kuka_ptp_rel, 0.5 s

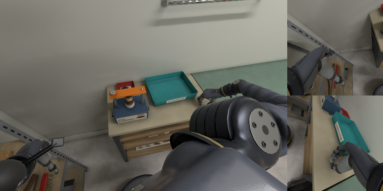R joints 120 125 -139 69 125 -57 -94, 181 -661 35, 0 0 -100, 91 42 0, 20, tips 15 29 124, 24 64 125, 6 63 125, -10 40 61, -21 40 55. L joints 32 33 -49 137 18 -107 60, 421 119 201, 0 0 -100, -100 0 0, 96, tips 15 12 123, 21 -106 124, 4 -106 125, -12 -107 122, -28 -104 102. Torso joints 779. Base. Head -43 50. Camera 106 -53 686, 47 -44 -77, -68 -73 0

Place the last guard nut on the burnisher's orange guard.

R: PTP_REL {A1 -14.47, A2 -0.64, A3 11.95, A4 22.60, A5 -5.63, A6 8.33, A7 20.25}
R: GRIP(4.8)
R: SET_middle({middle_x 0.1, middle_y 0.4, middle_z 1.0})
R: SET_ring({ring_x 0.1, ring_y 0.4, ring_z -2.4})
R: SET_little({little_x -0.4, little_y 0.5, little_z -2.2})
L: PTP_REL {A1 0.07, A2 -0.11, A3 -0.06, A4 -0.06, A5 -0.04, A6 -0.08, A7 0.00}
